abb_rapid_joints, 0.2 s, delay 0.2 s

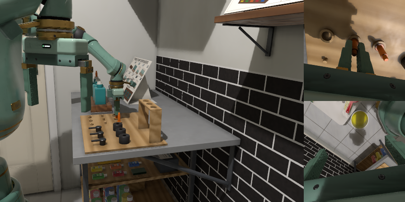R joints 57 61 -39 123 144 -149 43, 385 -314 257, -1 0 -100, -94 34 0, 110. L joints 84 58 -110 97 99 -71 -103, 445 344 44, 1 0 -100, 26 -97 1, 11. Torso joints 364. Base. Camera 536 -784 375, 6 97 -23, 100 -6 3
T_ROB_R: MoveAbsJ [56.8,61.2,-38.6,122.9,144.4,-149.1,43.3], vmax, fine, tool0;
T_ROB_R: g_MoveTo 110.0;
T_ROB_L: MoveAbsJ [84.3,58.1,-110.2,96.6,98.7,-71.2,-102.9], vmax, fine, tool0;
T_ROB_L: g_MoveTo 10.6;
Set_torso [363.7];
Set_base [0.0,0.0,0.0];

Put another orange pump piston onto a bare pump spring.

T_ROB_L: MoveAbsJ [91.6,67.1,-108.3,104.4,105.3,-80.9,-103.1], vmax, fine, tool0;
T_ROB_L: g_MoveTo 0.0;
